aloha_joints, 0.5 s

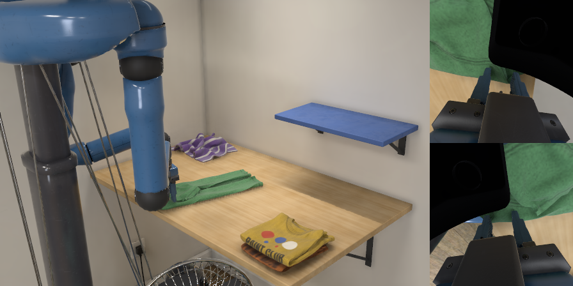R joints -50 -10 114 -3 -103 -25, 277 7 34, 5 -1 -100, 96 -26 5, 39. L joints -22 -19 122 0 -100 -83, 308 124 33, 5 -2 -100, -96 26 -5, 39. Torso joints 673. Base. Camera -615 -1298 815, 61 71 -34, 75 -66 -4
[-0.379, -0.333, 2.127, 0.002, -1.742, -1.453, 0.41, -0.881, -0.169, 1.991, -0.049, -1.802, -0.439, 0.42, 0.673, 0.000, 0.000, 0.000]

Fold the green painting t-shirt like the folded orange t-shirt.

[-0.385, -0.337, 2.068, -0.006, -1.680, -1.448, 0.33, -0.879, -0.174, 1.935, -0.048, -1.742, -0.438, 0.33, 0.673, 0.000, 0.000, 0.000]
